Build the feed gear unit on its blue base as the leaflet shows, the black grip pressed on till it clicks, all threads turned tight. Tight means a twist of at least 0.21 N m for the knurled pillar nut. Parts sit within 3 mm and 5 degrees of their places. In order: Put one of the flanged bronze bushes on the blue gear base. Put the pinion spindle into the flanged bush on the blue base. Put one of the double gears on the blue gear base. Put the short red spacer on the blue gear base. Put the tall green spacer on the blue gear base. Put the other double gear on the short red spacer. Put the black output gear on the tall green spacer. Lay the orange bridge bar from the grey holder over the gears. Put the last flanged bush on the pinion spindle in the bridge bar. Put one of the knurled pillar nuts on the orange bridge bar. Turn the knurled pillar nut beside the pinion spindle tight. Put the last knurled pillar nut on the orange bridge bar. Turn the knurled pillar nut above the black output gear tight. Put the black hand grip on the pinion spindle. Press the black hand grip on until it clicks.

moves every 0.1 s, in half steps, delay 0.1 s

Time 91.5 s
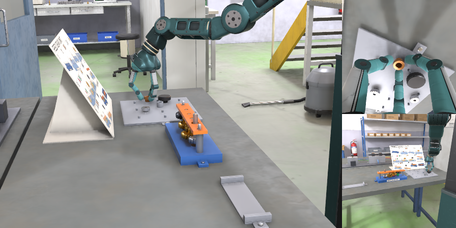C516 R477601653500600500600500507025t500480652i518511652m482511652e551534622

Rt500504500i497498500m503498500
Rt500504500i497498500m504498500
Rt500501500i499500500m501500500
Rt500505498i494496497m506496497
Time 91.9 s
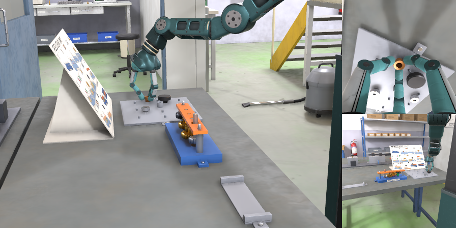C516 R477601653500600500600500507021t500482653i517510653m483510653e551534622

Rt500510495i488493493m512493493
Rt500513493i484491491m516491491
hold
hold
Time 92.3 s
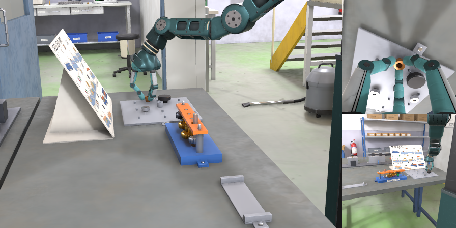C516 R477601653500600500600500507018t500484651i516509651m484509652e551534622

R503484489500498500500t500507497i490494495m510494495
R505468476500496500500
R513464458504492507500
R519464441508490514500
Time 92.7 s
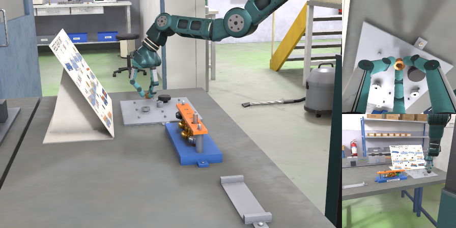C516 R478596648497600501599502510018t500483652i516509651m484509652e555540618

R524466429508488520500t500509496i488493494m513493494
R527466418510484529500t500510495i486492493m514492493
R531468406513480537500t500511494i485492492m515492491
R535468397513478537500
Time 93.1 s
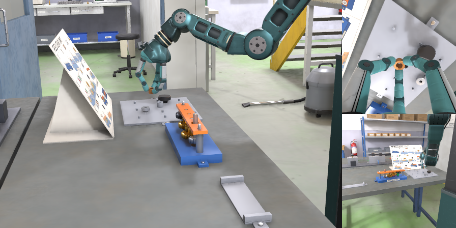C516 R483588630476597508595522523018t500484652i516509651m485509652e572555605

R536468391510476532500t500511495m515492492
R533470388505474520500
R531472387501472507500
R531476389501470499500
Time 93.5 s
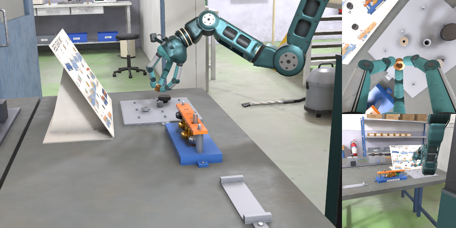C516 R490581606459591506584535541018t500484652i516509651m485509651e587562595

R531478389500470497500
R531478389500468497500
R533478388500468497500
R531480387500468497500
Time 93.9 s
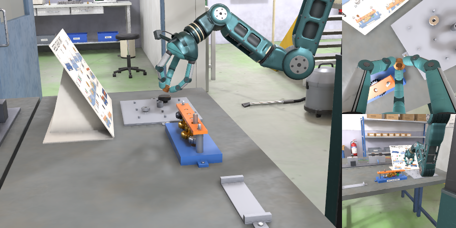C516 R498576578460592497571533563018t500484652i516509651m485509651e590563590

R531482387500466497500
R531484387500464497500
R531486389502466496500
R530486388503466486500
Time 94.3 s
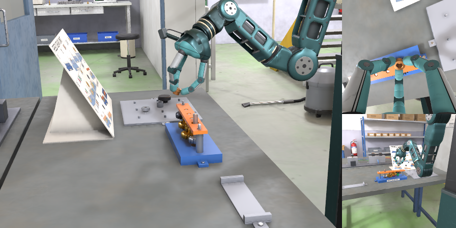C516 R504573556463592490555531578018t500484652i516509651m485509651e588563585

R527490388508466473500
R523496398514470465500
R519502414517476462500
R514506438516482467500
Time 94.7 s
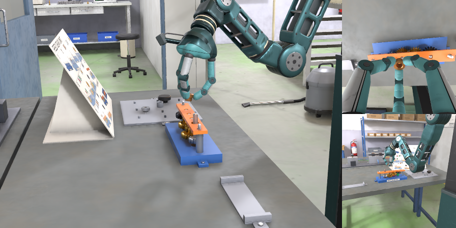C516 R511572534488599494541511591018t500484652i516509651m485509651e573556574

R509512462511488476500
R505508482505494487500
hold
hold
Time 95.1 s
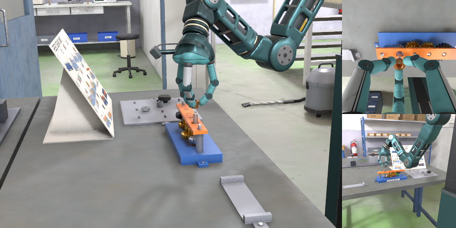C516 R512574529500600499537501593018t500484652i516509651m485509651e568553569

hold
R501512501500500500500
R501524501501500499500
R501526501
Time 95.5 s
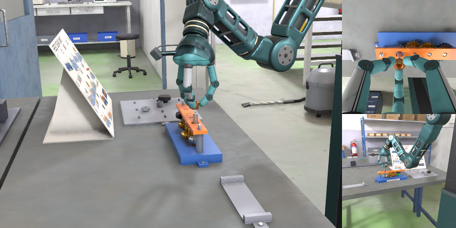C516 R512576529501600499537501593018t500484652i516509651m485509651e569553570

R500522500
R500526500
R500528500
R500524500
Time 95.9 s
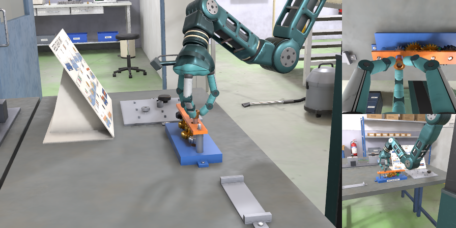C516 R512582529501600499537500593018t500484652i516509651m485509651e571555571

R500518500
hold
hold
hold
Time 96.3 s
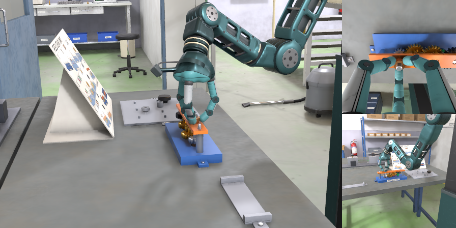C516 R512584529501600499537501593018t500484652i516509652m485509652e572555571

Rt500506497i492496496m508496496
R500498500t500499500i499500500m501500500
Ri501500500m499500500
R500494500t500499500i501501500m499501500
R498478507500502500500t500498500i502501500m498501500
R494462520500504503500t500497500i502501500
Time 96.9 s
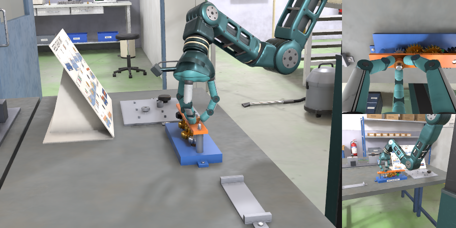C516 R512583529501600499537500593022t500481652i517510652m483510652e572555571

R484454550495510510500t500493500i505503500m495503500
R473456582491518517500
R467472606489522529500
R464490617487524539500t500498500m498501500
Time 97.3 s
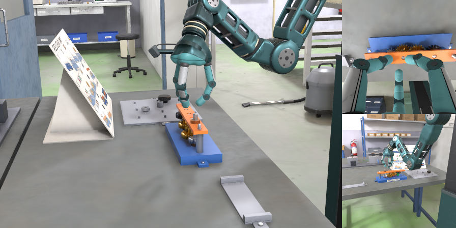C516 R507574542490599495545509589033t500475652i522513652m479512652e574558579

R465502619490524539500
R464508617494526535500
R461516615499526523500
R459520614502524509500
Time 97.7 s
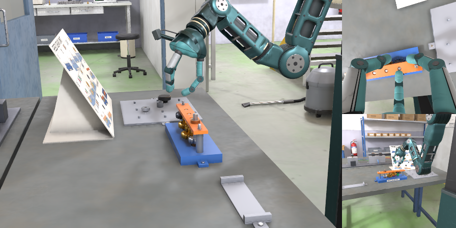C516 R499574568462592493556529577036t500473652i522513652m477513652e586562589

R456524614504524502500
R457526616504522502500
R460528613504522499500
R462528612505520493500
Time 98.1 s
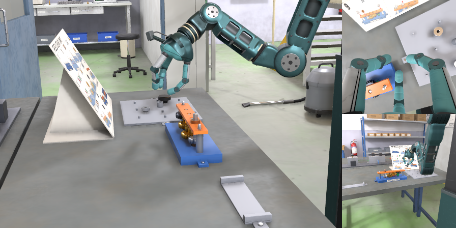C516 R490580594460592501568529567036t500473652i523513652m477513652e582561595

R462532606503518486500
R465534595501516483500
R473530571499512484500
R484524545499506490500
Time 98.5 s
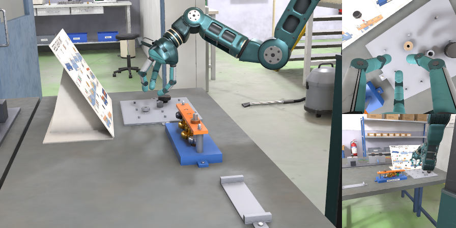C516 R482587616471595506579521558036t500473652i523513652m477513652e571555603

R494512520
hold
R501498499500500500500
hold
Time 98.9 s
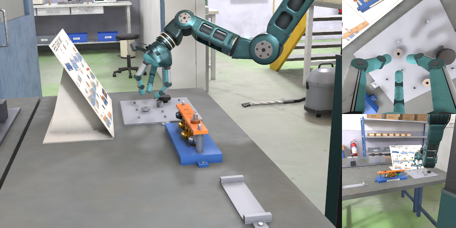C516 R481589620473596506580518557036t500473652i523513652m477513652e569554604

R497504500499502496500
R484520504497502479500
R474536505492500461500
R476542503492500464500
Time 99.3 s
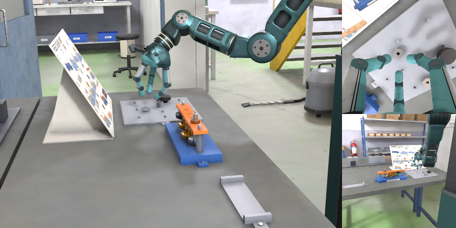C516 R479592621484599504582511556036t500473652i523513652m477513652e560548607

R484544501494500476500
R496540498496500487500
R501530499
R503516500
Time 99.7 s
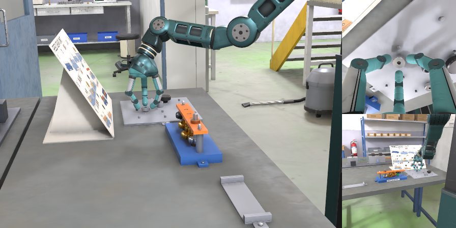C516 R476601621501600500583499555036t500473652i523513652m477513652e553541609

hold
hold
hold
Rt500504500i497498500m504498500
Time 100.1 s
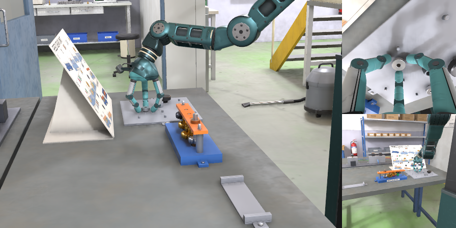C516 R477603621501600500583499555036t500474652i523513652m477513652e553542609

hold
Rt500504500i497498500
Rt500504500i497498500m504498500
Rt500504500i497498500m504498500
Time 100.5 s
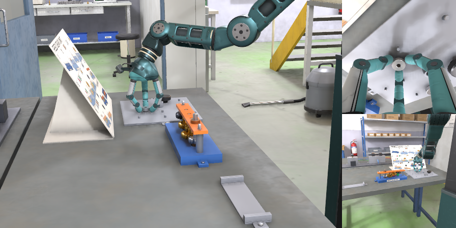C516 R477603621501600500583500555028t500478652i519511652m481511652e553542609

Rt500504500i497498500m504498500
Rt500499500i496498500m499500500
Rt500504498i495497498m506497497
Rt500509496i489494494m512493494
Rt500510496
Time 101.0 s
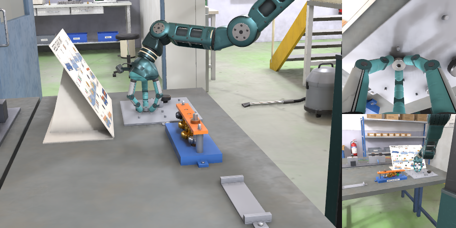C516 R477603621501600500583499555022t500480652i516509652m483510652e553542609

hold
hold
R500496500i491495496
R500484500e500484500
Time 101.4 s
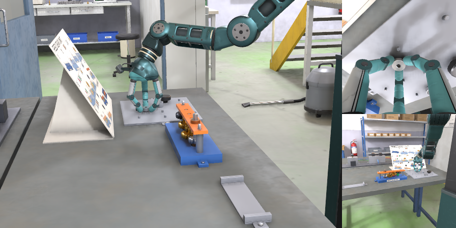C516 R477602621501600500583499555022t500480652i516509652m483510652e553542609

R500468500e500468500
R500454500e501460499
R501448499e501460499
R501452499e500458500
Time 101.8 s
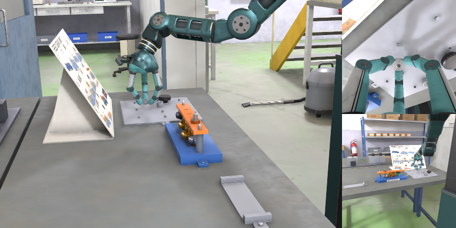C516 R477592621500600500583500555022t500480652i516509652m483510652e553534609

R500458500e500458500
R500462500e500460500
R500464500e500460500
R500472500e500460500
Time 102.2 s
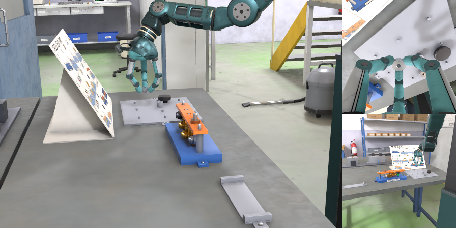C516 R477584621501600500583499555022t500480652i516509652m483510652e553525609

Re500474500
Rm511492494
Rm511492494
Rm511492494
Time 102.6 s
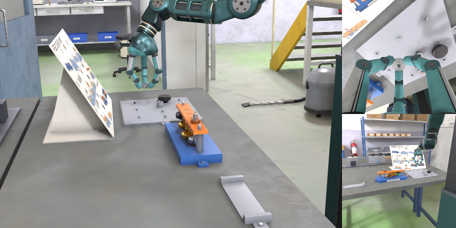C516 R477583621501600500583500555022t500480652i516509652m483510652e553522609

Rm510492494
R502496496500498500500m510492494
R506488486500494500500m510492495
R511480471501486504500m510492495
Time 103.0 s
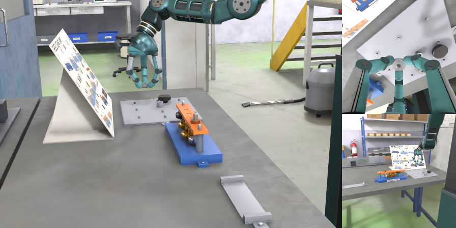C516 R477582620501600500582500557022t500480652i516509652m483510652e554522608

R521474443504474516500m510492495
R532472419506462527500m510492494
R541474403508454536500t500509496i490494495m511491494
R545476396511450541500t500511495i489493494m513490493
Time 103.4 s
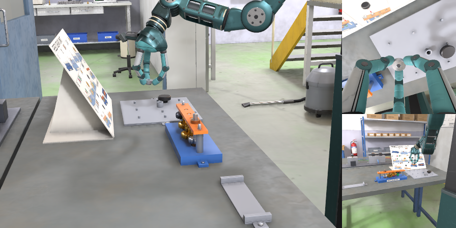C516 R483576604481598502563510577022t500480652i516509652m483510652e567534600

R544480394511448539500t500512495i487492493m514490493
R541484394510448529500t500513494i486492492m515489492
R537486395509446516500m515489492
R535488394510446505500i487492493m515489492
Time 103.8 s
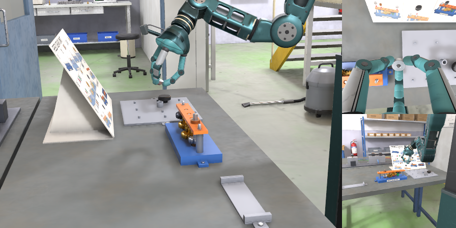C516 R491572580459591498525513596022t500481652i516509651m483510652e582541592

R537488395510446499500m515489491
R538490394510444499500m515489491
R538492394510444502500m515489491
R537494395510444502500m515489491
